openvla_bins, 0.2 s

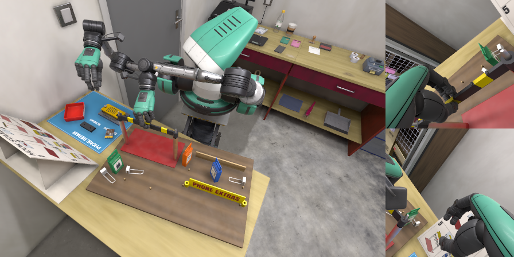R -369 -165 749, -7 87 48, 6 49 -87, 30, tips 14 25 124, 24 69 125, 6 70 125, -10 40 66, -22 39 59. L -187 -18 785, 11 75 65, 24 -66 72, 1, tips 15 -37 124, 24 -52 125, 6 -54 125, -10 -43 56, -22 -42 51. Base. Camera 808, 8 -65 -75

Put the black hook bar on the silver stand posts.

128 128 128 128 128 128 79 128 128 128 128 128 128 128 128 128 128 128 128 128 128 128 128 130 130 128 128 128 1 128 128 128 128 128 128 128 128 128 128 128 128 128 128 128 128 128 128
